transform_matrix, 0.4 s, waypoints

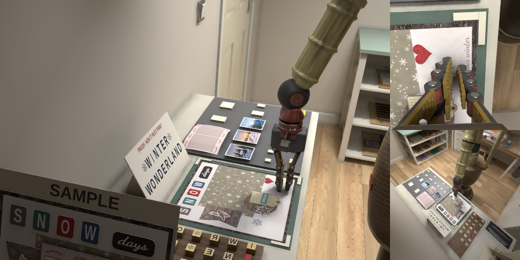R 454 156 23, -4 0 -100, -100 1 4, 8. Base. Camera 415 1258 729, 24 -86 -45, -96 -29 4
matrix: -0.008 -0.999 -0.038 0.454 -1.000 0.009 -0.005 0.156 0.005 0.038 -0.999 0.023; gripper: 0.008
base: 0.000 0.000 0.000

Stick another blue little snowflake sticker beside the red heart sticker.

matrix: -0.008 -0.999 -0.039 0.454 -1.000 0.009 -0.005 0.151 0.006 0.039 -0.999 0.040; gripper: 0.022
